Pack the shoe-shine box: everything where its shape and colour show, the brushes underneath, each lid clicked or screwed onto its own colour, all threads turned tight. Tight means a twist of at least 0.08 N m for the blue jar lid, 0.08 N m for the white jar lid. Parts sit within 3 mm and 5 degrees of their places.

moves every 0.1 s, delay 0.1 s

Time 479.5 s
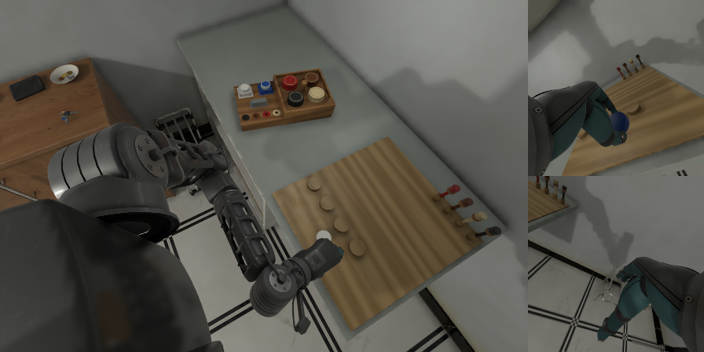C564 R586645141499600500595501530096t515488623i521606624m504606625r487607622e483598092 L543660272529594515424533444023t515480624i515428625m506457567r490460559e462639327 E572564

L522485550494482500500m500500497e502493510
L522492552494482500500m500499498r500499499e501494509
L522497552494481499500e501494508
L520500552494481499500e502495507
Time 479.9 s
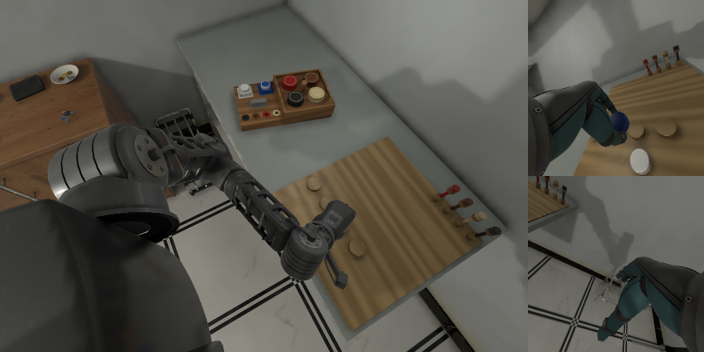C564 R586645141499600500595501530096t515488623i521606624m504606625r487607622e483598092 L552654294526596514442527423023t515480624i515428625m506456564r490458557e463636331 E572564

L517500553495481500500m500499499r500499499
L514500555495481500500
L511499556495481500500
L507500557495482500500e501494508
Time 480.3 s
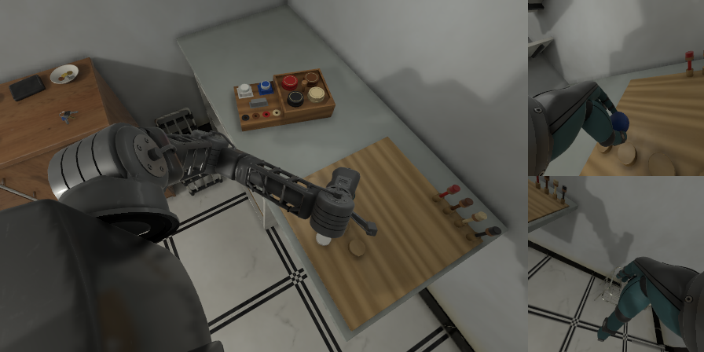C564 R586645141499600500595501530096t515488623i521606624m504606625r487607622e483598092 L559654317522597512466519408024t515480624i515428625m506455563r490457556e464634334 E572564

L505500557495482500500e502493509
L502499557495482501500e503494507
L499500556495482501500e503494506
L495500556496482501500e502493507
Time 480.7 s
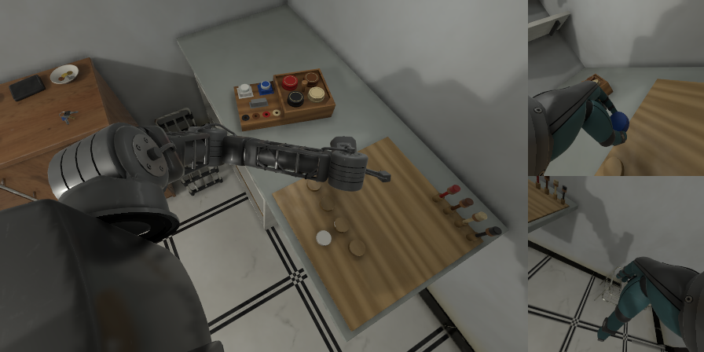C564 R586645141499600500595501530096t515488623i521606624m504606625r487607622e483598092 L561654344518598509495510401024t515480624i515428625m506455563r490457556e465631337 E572564

L492500556496483501500e501493508
L488499556496484501500e500493508
L485500555497484502500e499492509
L481500553497485502500
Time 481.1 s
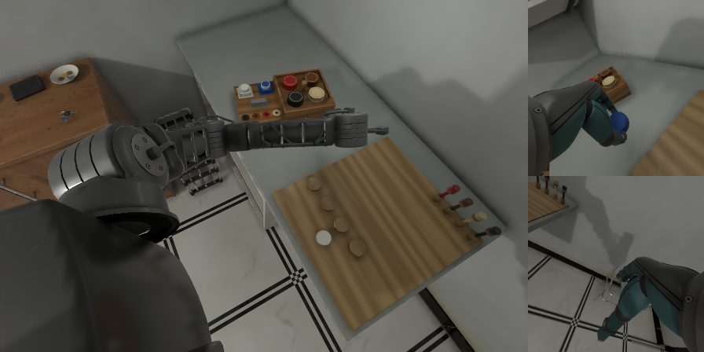C564 R586645141499600500595501530096t515488623i521606624m504606625r487607622e483598092 L557654365514599507517505402024t515480624i515428625m506455563r490457556e465629340 E572564

L477500552497485502500
L474500551497486502500
L472500549498487502500
L470500548498488502500e491489512
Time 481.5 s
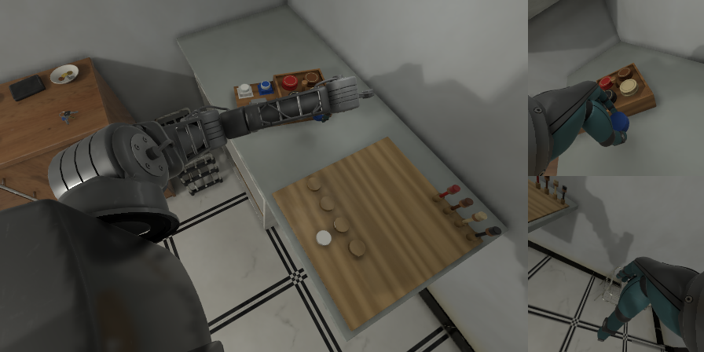C564 R586645141499600500595501530096t515488623i521606624m504606625r487607622e483598092 L547654387510599505537501407024t515480624i515428625m506455563r490457556e463625344 E572564

L467500546498489502500e489488512
L464500544498490502500t500480496e488489511
L462500542498490503500e487489509
L460500540499491503500e486489509
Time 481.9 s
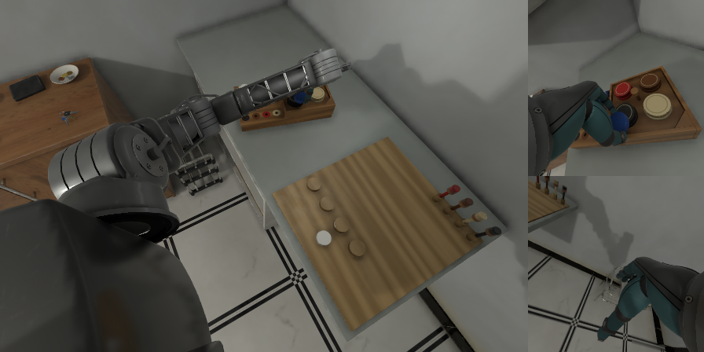C564 R586645141499600500595501530096t515488623i521606624m504606625r487607622e483598092 L532654406507600503552499414024t515480624i515428625m506455563r490457556e459621348 E572564

L459500539499492502500e485490508
L458500538499492502500e486489508
L459501538499492502500e488488508
L461504536499493502500
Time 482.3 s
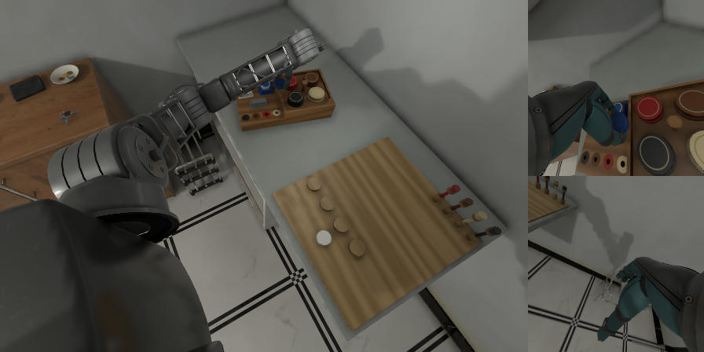C564 R586645141499600500595501530096t515488623i521606624m504606625r487607622e483598092 L514654423503600501562499422024t514480624i515428625m506455563r490457556e453616352 E572564

L465510531499494502500
L477516520500496502500
L489520510500498501500
L498514502
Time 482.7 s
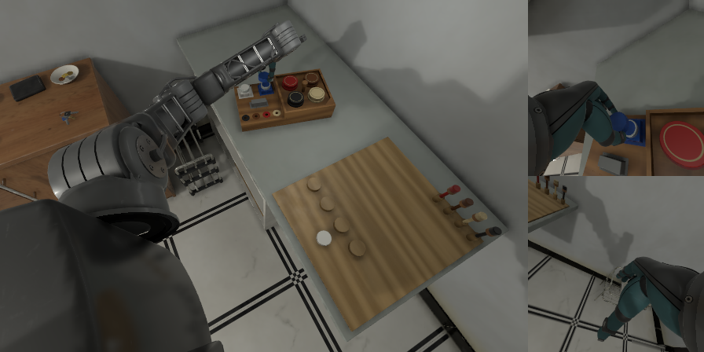C564 R586645141499600500595501530096t515488623i521606624m504606625r487607622e483598092 L502659435500600500568500427024t514480624i515428625m506455563r490457556e451613354 E572564

L500505500
hold
hold
L505505500
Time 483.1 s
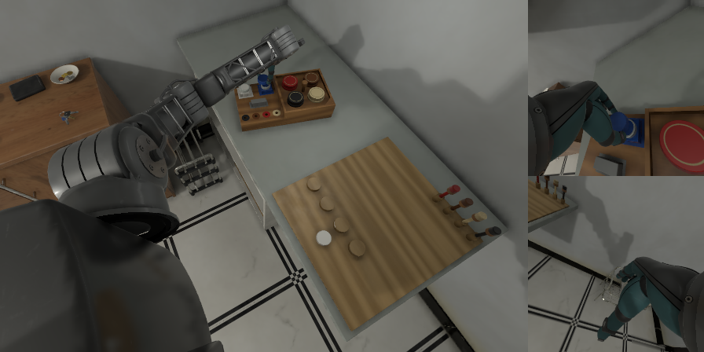C564 R586645141499600500595501530096t515488623i521606624m504606625r487607622e483598092 L501662435500600500568500427024t514480624i515428625m506455563r490457556e451614354 E572564

L509509501
L508507500501500500500
L503503500t503479495
hold
